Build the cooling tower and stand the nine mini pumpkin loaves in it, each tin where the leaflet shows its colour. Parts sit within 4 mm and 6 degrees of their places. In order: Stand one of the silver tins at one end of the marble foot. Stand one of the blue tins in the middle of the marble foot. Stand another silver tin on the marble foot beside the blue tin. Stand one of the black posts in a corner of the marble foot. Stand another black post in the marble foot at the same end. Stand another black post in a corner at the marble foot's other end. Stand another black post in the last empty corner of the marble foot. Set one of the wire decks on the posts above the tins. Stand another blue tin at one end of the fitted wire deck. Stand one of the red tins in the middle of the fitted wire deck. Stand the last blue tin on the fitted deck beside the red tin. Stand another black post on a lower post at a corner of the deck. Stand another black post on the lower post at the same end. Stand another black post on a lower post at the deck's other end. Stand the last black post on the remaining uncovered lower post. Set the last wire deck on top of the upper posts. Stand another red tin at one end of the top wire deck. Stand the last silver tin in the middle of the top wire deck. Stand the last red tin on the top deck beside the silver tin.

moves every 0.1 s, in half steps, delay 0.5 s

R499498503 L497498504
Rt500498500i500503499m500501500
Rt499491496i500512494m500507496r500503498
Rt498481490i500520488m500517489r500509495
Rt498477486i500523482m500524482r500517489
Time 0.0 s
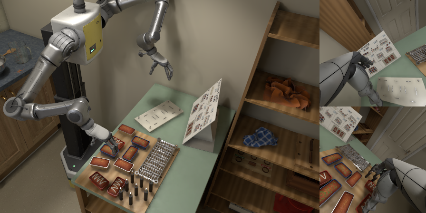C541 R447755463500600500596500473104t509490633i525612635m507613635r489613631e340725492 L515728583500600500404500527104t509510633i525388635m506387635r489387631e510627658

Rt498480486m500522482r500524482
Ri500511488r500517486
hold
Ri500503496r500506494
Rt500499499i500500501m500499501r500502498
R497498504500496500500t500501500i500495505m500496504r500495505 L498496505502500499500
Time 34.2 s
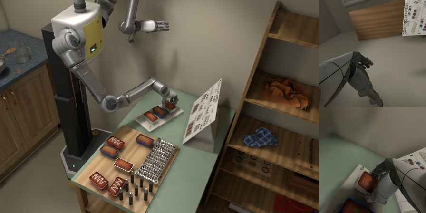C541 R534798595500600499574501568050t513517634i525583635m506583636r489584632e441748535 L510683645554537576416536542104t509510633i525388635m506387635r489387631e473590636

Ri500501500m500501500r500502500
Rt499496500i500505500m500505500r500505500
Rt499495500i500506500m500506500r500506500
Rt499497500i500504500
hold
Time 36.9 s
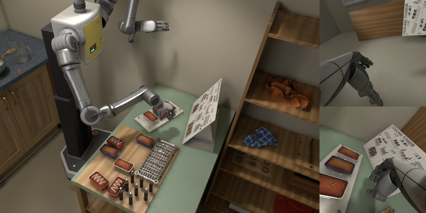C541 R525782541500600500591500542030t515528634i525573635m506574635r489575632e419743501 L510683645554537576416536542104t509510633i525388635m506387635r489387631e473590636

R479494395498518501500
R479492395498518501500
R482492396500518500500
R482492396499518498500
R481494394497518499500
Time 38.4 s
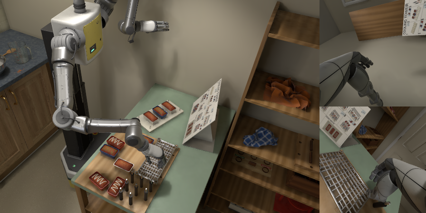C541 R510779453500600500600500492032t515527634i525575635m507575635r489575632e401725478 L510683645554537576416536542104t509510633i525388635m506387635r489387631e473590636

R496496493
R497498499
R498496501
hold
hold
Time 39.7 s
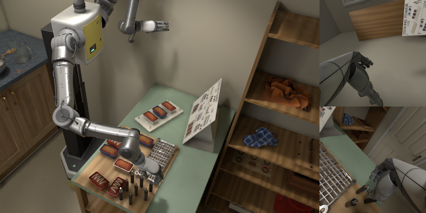C541 R507778436499600499598501481032t515527634i525575635m507575635r489575632e403722477 L510683645554537576416536542104t509510633i525388635m506387635r489387631e474590637

R499508503502500499500
R499520503
R497536504
R497548504
R497554504
R499550503499500498500
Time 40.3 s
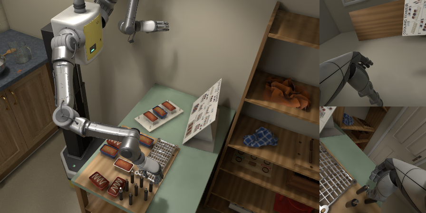C541 R507778436499600499598500481032t515527634i525575635m507575635r489575632e403722477 L510683645554537576416536542104t509510633i525388635m506387635r489387631e474590637

R499536503
R497520504
R497506504
hold
hold
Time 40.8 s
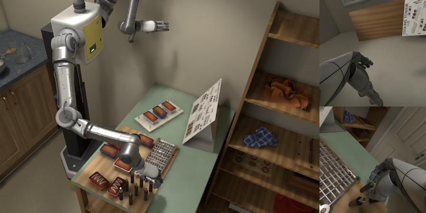C541 R507789436500600500598501481032t515527634i525575635m507575635r489575632e405725480 L510683645554537576416536542104t509510633i525388635m506387635r489387631e474590637

Rm500498500r500497500
Rt501504500i500496500m500495500r500494500
Rm500495500r500494500
Ri500496500m500495500r500494500
Rt500503500i500496500m500495500r500494500
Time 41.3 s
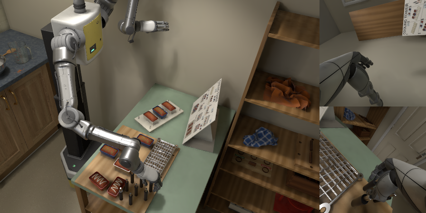C541 R507795436500600500598500481032t515527634i525575635m507575635r489575632e406728482 L510683645554537576416536542104t509510633i525388635m506387635r489387631e473590636

Rm500495500r500494500
Rt500503501i500496501m500495500r500494499
Rt500503501i500496501m500495500r500494499
Rt501504500i500495500m500495500r500494500
Rt500501499i500493499m500500499
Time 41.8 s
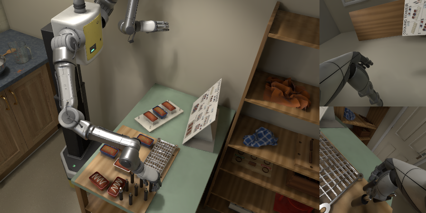C541 R507795436500600500598500481022t515531634i525570635m506568635r489566632e406728482 L510683645554537576416536542104t509510633i525388635m506387635r489387631e474590636

Ri500493499r500497500
Rt501507499i500497499m500497499r500499500
Rt502515497i499496498m500494499
Rt502514497m500495499
Rt501514496i499494498m500494498
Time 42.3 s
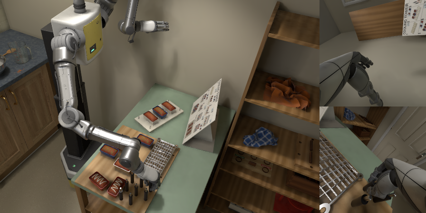C541 R507795436500600500598500481014t516534635i525564636m507563636r489558631e406728482 L510683645554537576416536542104t509510633i525388635m506387635r489387631e474590636

Rt501515495i499492497
Rt501516495i498491497m499493497
Rt501515495m499492497
Rt501515495
R499494503t501515496
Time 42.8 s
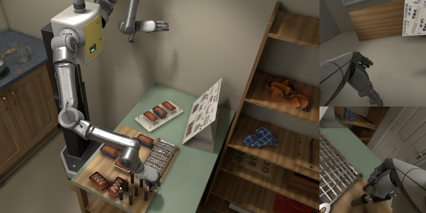C541 R507795436500600500598500481012t516536635i525563636m507564636r489556632e406728482 L510683645554537576416536542104t509510633i525388635m506387635r489387631e474590636

R499486503t501515496
R497474504t501515495
R496462502t501515495
R498454501t501515495m500493496
R499444507t501515495
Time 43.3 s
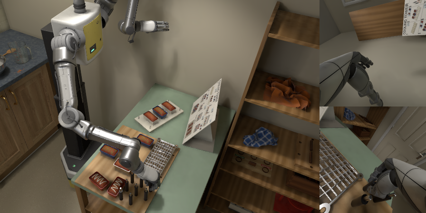C541 R507795436500600500598500481011t516536634i524563636m506563636r489556632e406728482 L510683645554537576416536542104t509510633i525388635m506387635r489387631e474590636

R501440518500498500500t501515495
R502452538500492500500t501516495m500492497
R507472562500486500500t501515495
R512486585500480500500t501517494i499491496
R515492601501476502500t501519494i499489496m500491496
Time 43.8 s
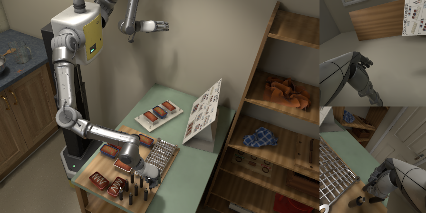C541 R507786436500600500598500481011t516536634i524563636m506563636r489556632e404725480 L510683645554537576416536542104t509510633i525388635m506387635r489387631e474590636

R514496609503474501500t501521493
R515496610502474499500t501521493i498489496m499490496
R516494612502474499500t501521493m499490495
R515492610500474500500t501521493
R514494609501474502500t501521493
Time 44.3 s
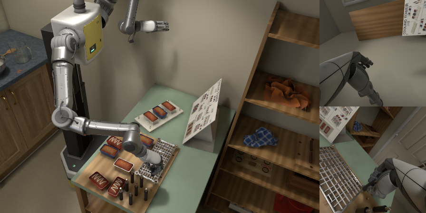C541 R509778451500600499600500493011t516536634i525562635m507563636r489556632e400724478 L510683645554537576416536542104t509510633i525388635m506387635r489387631e474590637

R517494609503476501500t501521493
R515494610502476499500t501521493
R514494609502474499500t501521493
R516492608500474500500t501518493i498490496
R514494609500474500500t501521493i498489496m500490495
